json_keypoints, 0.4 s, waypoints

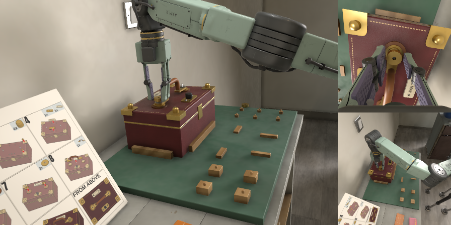R 787 143 982, 0 0 -100, 98 20 0, 31. Camera 333 851 1223, 48 -81 -34, -87 -48 -8
{"arm": {"points": [786.9, 142.5, 1102.2, 761.8, 137.7, 982.1, 812.1, 147.9, 982.2]}}

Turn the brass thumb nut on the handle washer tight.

{"arm": {"points": [786.5, 143.3, 1102.2, 770.6, 135.5, 982.1, 803.0, 151.6, 982.3]}}
